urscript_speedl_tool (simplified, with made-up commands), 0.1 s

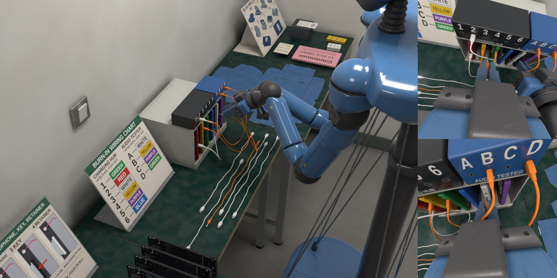R 71 1227 1771, -70 64 32, 42 0 91, 8. L 66 1144 1625, -70 64 32, 41 0 91, 8. Base. Camera 1395, 0 62 79, 100 1 0

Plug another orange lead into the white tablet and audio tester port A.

right: speedl(in_tool([0.000, 0.000, 0.000, 0.00, 0.00, 0.00]), a=5)
right: rq_move(255)
left: speedl(in_tool([0.000, 0.000, 0.000, 0.00, 0.00, 0.00]), a=5)
left: rq_move(255)
set_base([0.000, 0.000, 0.00])
